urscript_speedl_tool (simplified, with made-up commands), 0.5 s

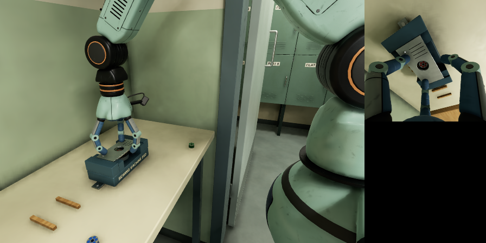R -181 281 512, -1 100 0, 14 0 -99, 71, tips 0 -44 147, 38 22 146, -37 21 146. Base. Camera 356, 0 38 93, 100 1 0

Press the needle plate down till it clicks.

speedl(in_tool([0.018, 0.009, -0.117, 0.27, -0.19, 0.00]), a=5)
rq_move(92)
set_thumb([0.000, -0.019, -0.001])
set_index([0.016, 0.010, 0.000])
set_middle([-0.015, 0.010, -0.002])
set_base([0.000, 0.000, 0.000])
